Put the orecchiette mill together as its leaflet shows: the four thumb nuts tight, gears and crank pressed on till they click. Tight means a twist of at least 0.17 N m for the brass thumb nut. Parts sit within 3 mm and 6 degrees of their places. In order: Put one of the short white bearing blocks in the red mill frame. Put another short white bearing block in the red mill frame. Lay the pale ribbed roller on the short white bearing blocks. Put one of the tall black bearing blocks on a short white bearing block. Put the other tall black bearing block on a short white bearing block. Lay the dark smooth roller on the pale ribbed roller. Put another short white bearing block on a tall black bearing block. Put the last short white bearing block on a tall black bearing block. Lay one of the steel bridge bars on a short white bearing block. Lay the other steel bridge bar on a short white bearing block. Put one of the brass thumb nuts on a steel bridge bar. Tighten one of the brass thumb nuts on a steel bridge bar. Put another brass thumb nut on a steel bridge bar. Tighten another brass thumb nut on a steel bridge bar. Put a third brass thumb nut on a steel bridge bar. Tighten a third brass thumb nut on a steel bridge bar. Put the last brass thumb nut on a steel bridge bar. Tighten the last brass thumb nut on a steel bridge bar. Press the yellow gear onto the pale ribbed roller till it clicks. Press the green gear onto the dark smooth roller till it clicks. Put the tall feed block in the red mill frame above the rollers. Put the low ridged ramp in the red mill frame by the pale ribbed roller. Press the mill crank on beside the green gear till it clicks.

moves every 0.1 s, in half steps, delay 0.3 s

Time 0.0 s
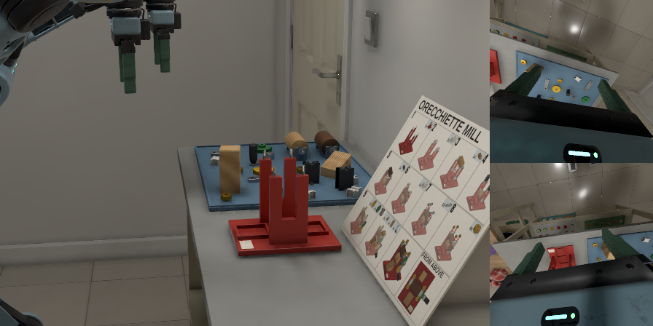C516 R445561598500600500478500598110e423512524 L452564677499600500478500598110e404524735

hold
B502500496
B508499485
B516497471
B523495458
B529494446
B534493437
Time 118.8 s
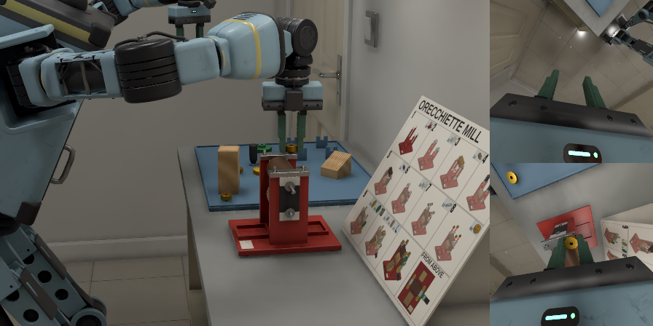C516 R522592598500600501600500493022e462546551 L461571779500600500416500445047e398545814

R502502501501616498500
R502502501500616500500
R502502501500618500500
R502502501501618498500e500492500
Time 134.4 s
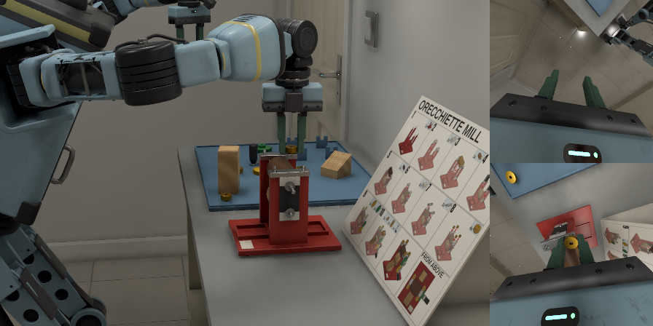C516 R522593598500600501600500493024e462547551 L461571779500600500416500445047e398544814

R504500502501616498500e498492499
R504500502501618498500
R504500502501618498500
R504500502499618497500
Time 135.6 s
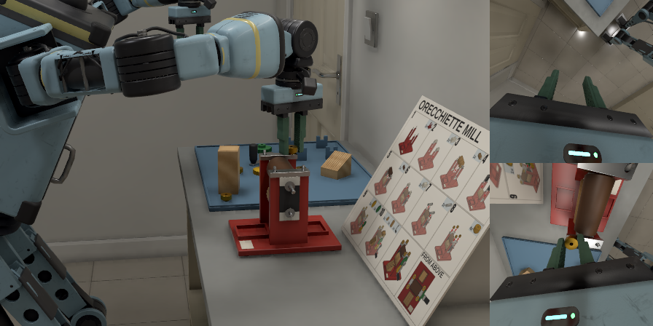C516 R522593598500600501409501459023e461544551 L461571779500600500416500445047e398544814

R500500500500494500500 L500500500
hold
hold
hold
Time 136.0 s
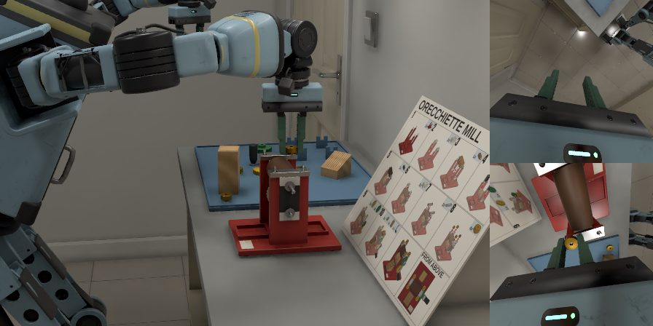C516 R522593598500600501400501496022e461543551 L461571779500600500416500445047e398545814

hold
R500500500500498500513
hold
hold
hold
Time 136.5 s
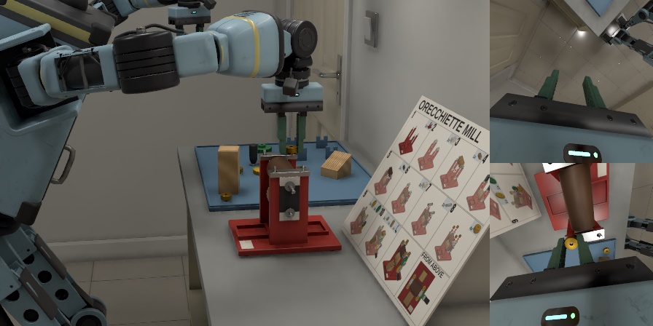C516 R522593598500600501401501487022e461543551 L461571779500600500416500445047e398545814

R500498500
R500482500
R501462503500498500504
R503462523500480500500
R508476547500456500500
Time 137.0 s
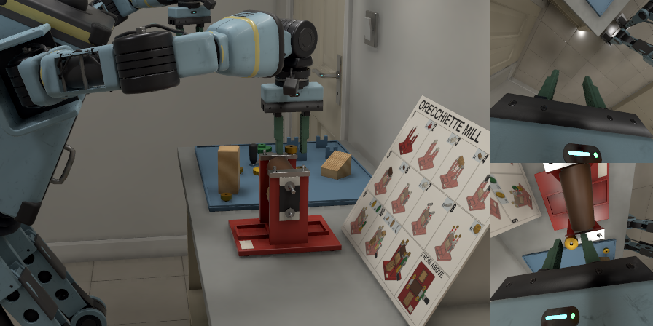C516 R522593598500600501401501486035e461543551 L461571779500600500416500445047e398545814

R512502568500436500500
R512524584498422499500
R513534591498416499500
R513536591500414500500
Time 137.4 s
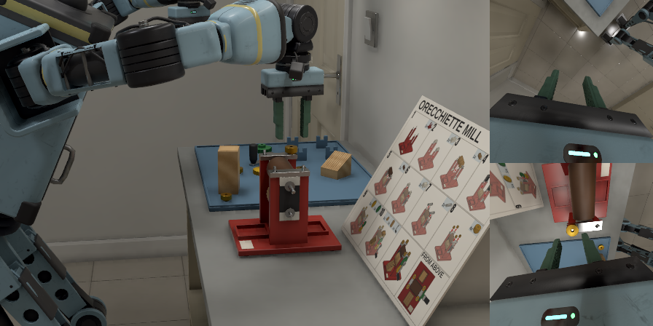C516 R523586603500600501405501470039e463540555 L461571779500600500416500445047e398545814

R513536591500414500500
R513536591500414500500
R514536589500416500500
R513534591500416500500
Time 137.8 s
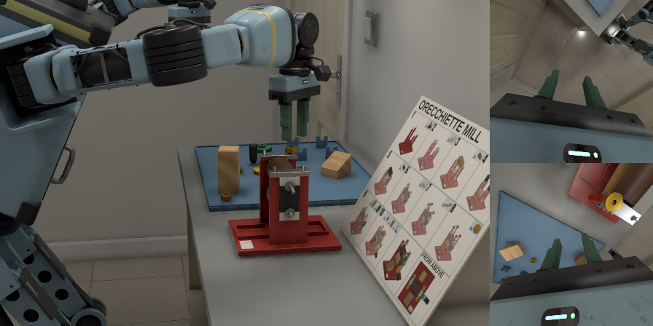C516 R526592622500600500440500420039e472543567 L461571779500600500416500445047e398545814

R513534591500414500500e528514577
R513534591500414500500
R513534591500414500500
R513536591500416500500
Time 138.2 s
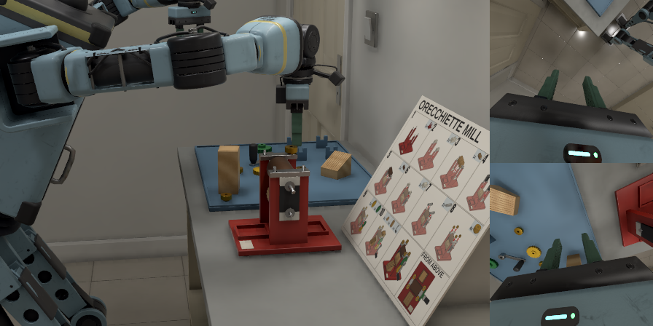C516 R528600642500600500501500400039e480547582 L461571779500600500416500445047e398545814

R514534589500416500500
R514534589500416500500
R512538577501426498500
R509542560501440498500
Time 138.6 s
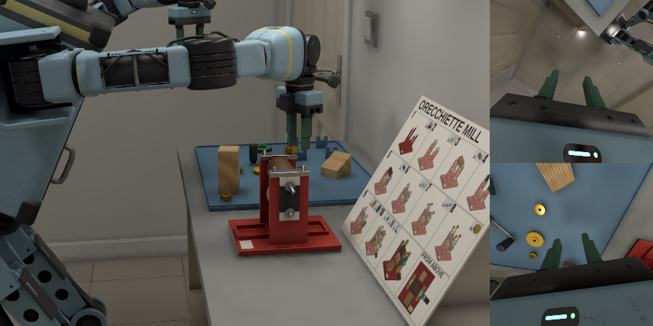C516 R531608663500600500562500421039e484551602 L461571779500600500416500445047e398545814

R505538533500466500500
R502532512500488500500
R500520500
hold
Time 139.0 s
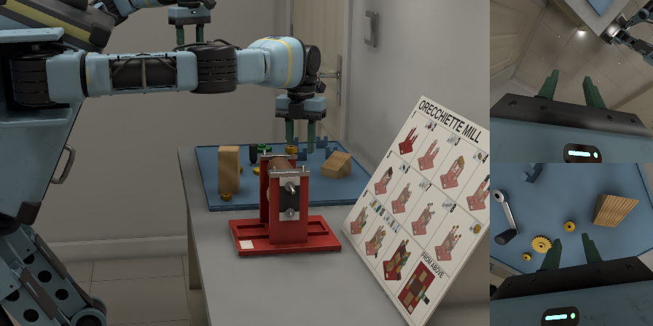C516 R533616680500600500594500465039e484557620 L461571779500600500416500445047e398545814

hold
hold
hold
R502512501503490499500
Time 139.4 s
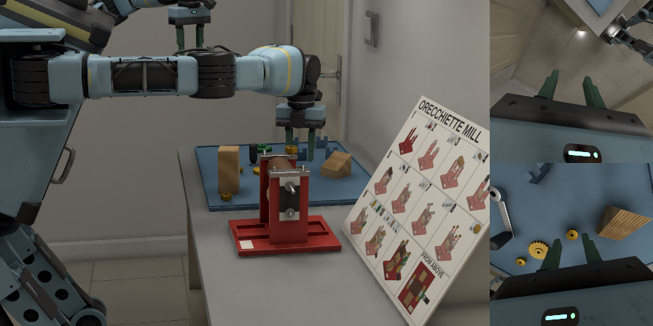C516 R533621681500600500596500470039e483560623 L461571779500600500416500445047e398545814

R504526502504482500500
R503532499504486500500
R502530501
R500520500
R500512500
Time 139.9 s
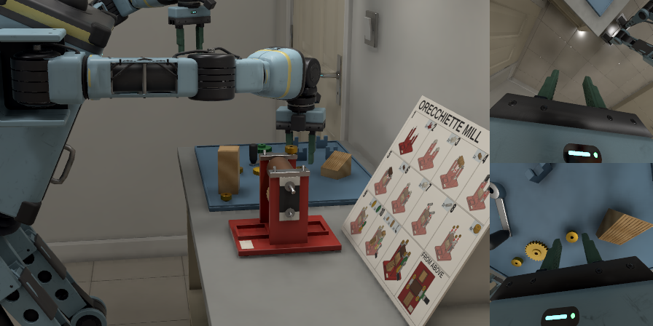C516 R534623681500600501597500477039e483562622 L461571779500600500416500445047e398545814

hold
hold
R500500500500500500461
hold
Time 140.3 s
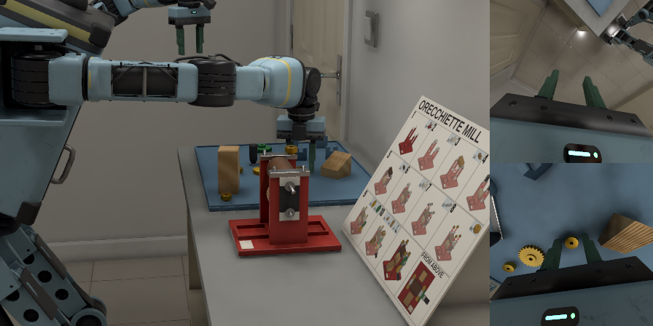C516 R534628681501600503598500479039e483564622 L461571779500600500416500445047e398545814

hold
hold
hold
hold
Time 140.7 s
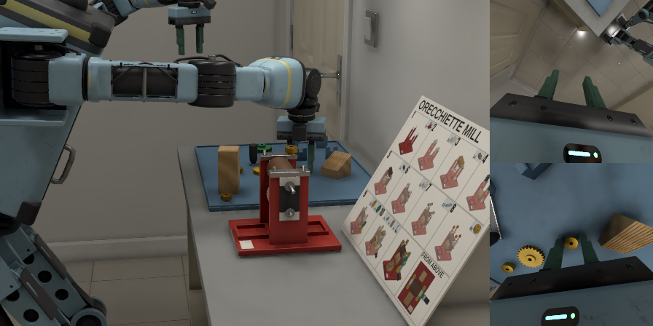C516 R534628681501600503598500479025e483564622 L461571779500600500416500445047e398545814

R500480500
R498460495500496500500
R490448467500476500500
R481446437497452501500
R475446411497434501500
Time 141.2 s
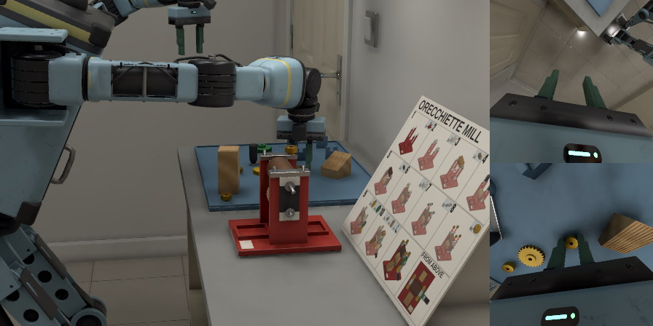C516 R534627681501600503598500479023e483564622 L461571779500600500416500445047e398545814

R469448395500422500500
R467450390500418500500
R466452392497418501500
R466450392497416501500e465472394
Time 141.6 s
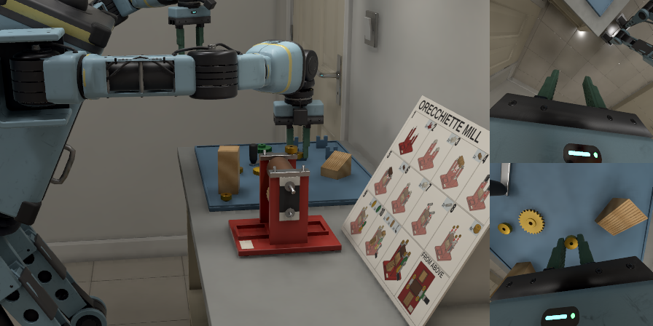C516 R530615669501600502599499511023e485557606 L461571779500600500416500445047e398545814

R466452392499416502500e460474400
R466450392499416502500
R465452389497416501500
R467450390497416501500
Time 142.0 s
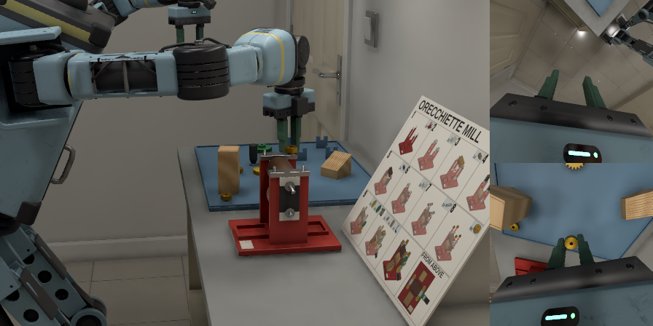C516 R524604645501600502574498567023e480551580 L461571779500600500416500445047e398545814

R468450393497418501500
R468450393497418501500
R469456395499420502500
R475478417499438502500
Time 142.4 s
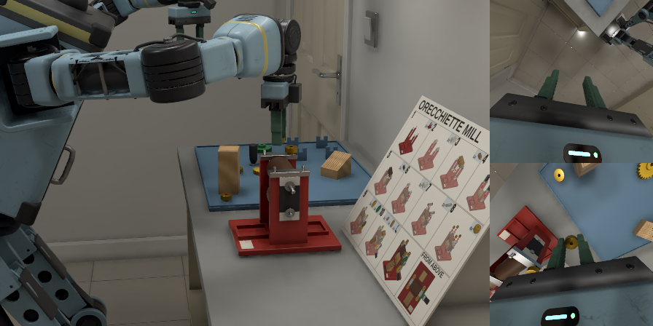C516 R517594621501600502520498598023e469548560 L461571779500600500416500445047e398545814

R484500445497458501500
R491516475497478501500e481502483
R497522492
R500514500
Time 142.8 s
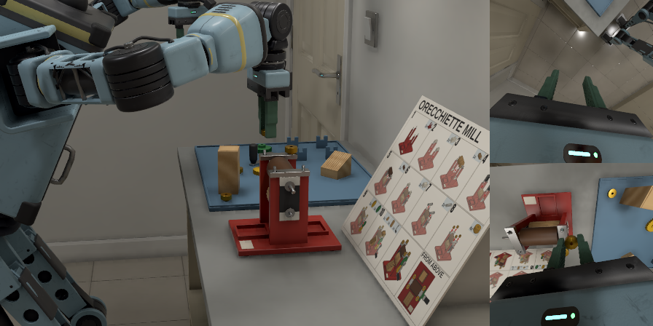C516 R511585600501600502465499594023e457548546 L461571779500600500416500445047e398545814

hold
hold
hold
hold
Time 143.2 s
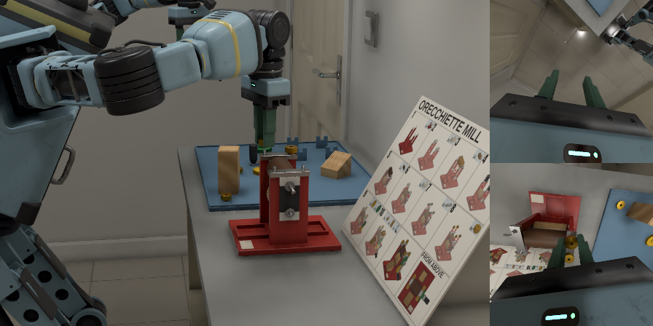C516 R510589597500600501456499590023e455549544 L461571779500600500416500445047e398545814

R500502500500498500500
R501506498500496500500
R501510498500494500500
R501510498500494500500
R500508500500496500500
R500508500
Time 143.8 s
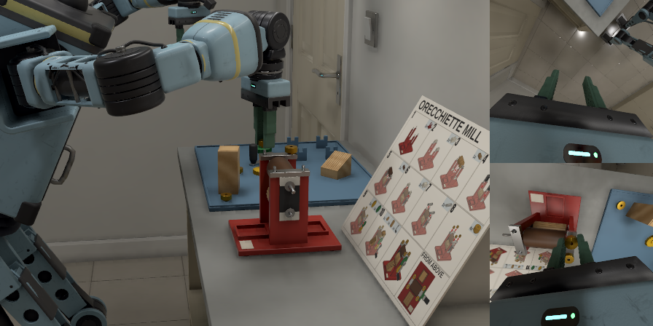C516 R510589596500600501455500589023e455549544 L461571779500600500416500445047e398545814

R500512500
R500510500
R500506500
R500508500
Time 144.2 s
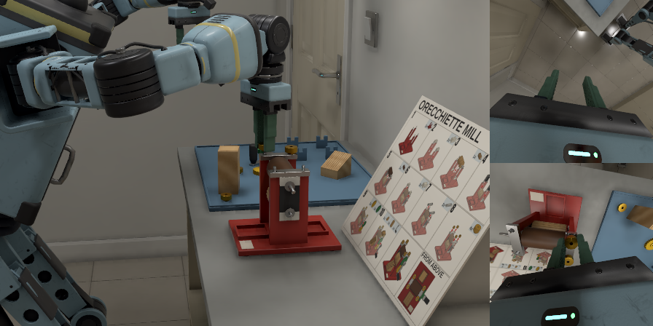C516 R510591596500600501452500588023e455550544 L461571779500600500416500445047e398545814

R500510500
R500500500
hold
hold
hold
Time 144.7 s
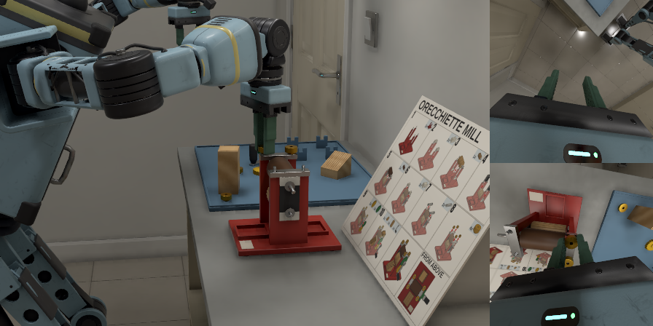C516 R510592596500600501452499588022e455550544 L461571779500600500416500445047e398545814

hold
hold
R500500500500548500500
R500502500500598500500
R500502500500616500500
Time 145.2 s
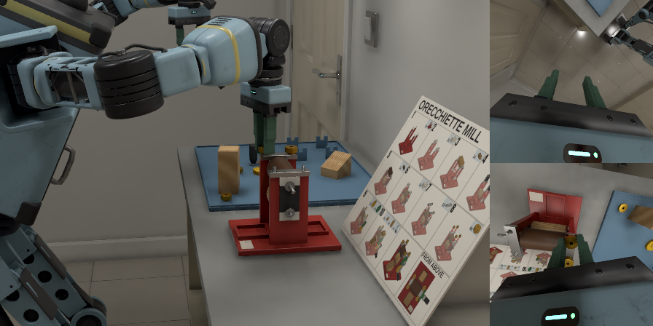C516 R510592596500600501452499588022e455550544 L461571779500600500416500445047e398545814

R500502500500616500500e498494499
R500502500500616500500
R500502500500618500500
R500502500500618500500e500496500
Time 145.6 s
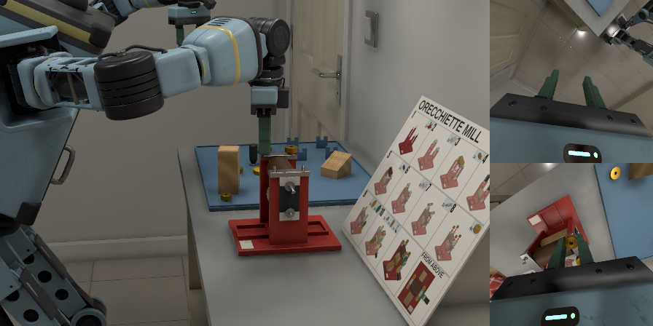C516 R510592596500600501519499598022e455551544 L461571779500600500416500445047e398545814

R502502501500616500500
R502502501500618500500
R502502501500618500500e498492499
R502502501500616500500
